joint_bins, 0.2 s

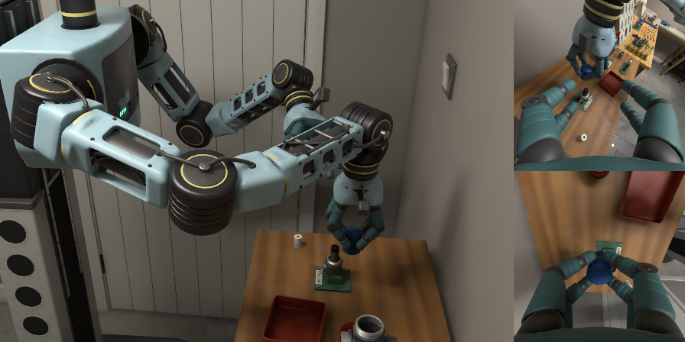R joints 72 27 -71 74 72 -96 -137, 556 -145 127, -1 1 -100, -100 -1 1, 9, tips 19 -12 130, 19 13 130, -19 13 130, -19 -13 130. L joints 24 9 -22 109 59 -79 75, 489 -36 213, 23 -84 -49, -86 -41 29, 62, tips 19 38 131, 19 -40 131, -19 -40 131, -19 40 131. Torso joints 665. Base. Camera 441 -991 720, -6 88 -48, 100 7 0

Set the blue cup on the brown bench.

126 124 129 106 124 134 178 0 128 128 128 128 128 128 128 128 128 128 128 128 146 123 107 114 104 118 139 96 128 122 128 128 133 128 128 133 128 128 123 128 127 128 128 128
